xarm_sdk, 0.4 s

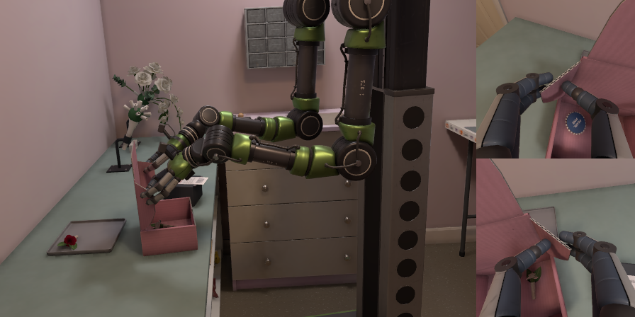R 622 -126 179, 80 -14 -58, -17 -98 0, 15, tips 0 -16 144, 12 13 144, -12 18 146. L 621 131 180, 80 15 -58, 17 -98 -1, 15, tips 0 18 144, 12 -12 144, -12 -17 146. Base. Camera 552 1369 614, -14 -95 -27, -99 16 -5
right.set_servo_cartesian([621.7, -126.2, 179.2, 179.5, -54.5, -9.6])
right.set_gripper_position(98)
right.move_thumb(0.0, -15.8, 144.1)
right.move_index(11.5, 13.5, 144.1)
right.move_middle(-11.5, 18.2, 145.9)
left.set_servo_cartesian([621.4, 130.7, 180.2, -179.2, -54.7, 9.4])
left.set_gripper_position(104)
left.move_thumb(0.0, 17.8, 143.6)
left.move_index(11.5, -12.4, 144.4)
left.move_middle(-11.5, -17.2, 145.9)
base.move(0.0, 0.0, 0.0)

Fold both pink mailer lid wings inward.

right.set_servo_cartesian([603.0, -97.3, 179.3, 180.0, -55.1, -13.4])
right.set_gripper_position(1)
right.move_thumb(0.0, -3.2, 140.0)
right.move_index(11.5, 6.8, 142.9)
right.move_middle(-11.5, 4.4, 141.7)
left.set_servo_cartesian([602.6, 101.2, 180.9, -179.9, -54.9, 13.5])
left.set_gripper_position(0)
left.move_thumb(0.0, 7.5, 140.1)
left.move_index(11.5, -5.7, 142.9)
left.move_middle(-11.5, -4.0, 141.7)
base.move(0.1, -0.2, 0.0)
